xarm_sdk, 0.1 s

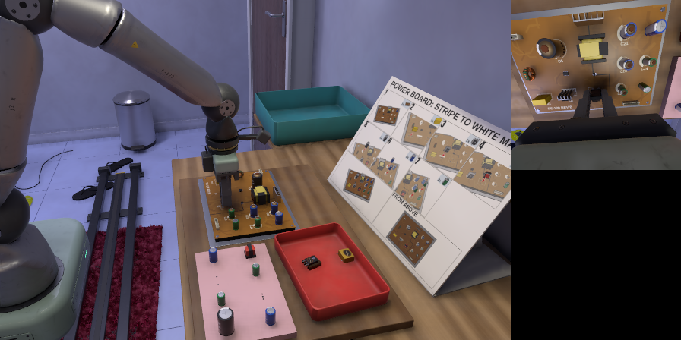R 470 82 52, 0 0 -100, 0 -100 0, 20. Base. Camera 381 -693 561, 17 85 -49, 98 -21 -1
arm.set_servo_cartesian([470.1, 82.5, 52.3, 180.0, 0.1, 0.2])
arm.set_gripper_position(158)
base.move(0.0, 0.0, 0.0)

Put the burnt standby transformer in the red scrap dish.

arm.set_servo_cartesian([470.8, 81.3, 81.3, 180.0, 0.1, 0.2])
arm.set_gripper_position(142)
base.move(0.1, 0.1, 0.0)
